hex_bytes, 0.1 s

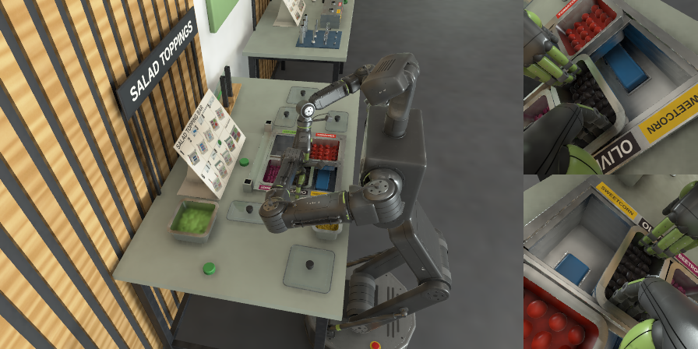R 142 1151 1342, 7 95 30, -21 31 -93, 82, tips 15 -1 125, 21 96 125, 4 96 125, -12 96 122, -28 95 107. L 96 1154 1122, -5 96 -27, -22 -28 -94, 82, tips 15 1 125, 21 -96 125, 4 -96 125, -12 -95 122, -27 -96 107. Base. Camera 2019, -3 68 73, 100 5 0

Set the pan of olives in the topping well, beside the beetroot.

7E78058158008008004FC8008008008008008007FE7F17FF8008008008008008007E47FD8188008008004D580080080080280E800800800800800800800800800800800800800
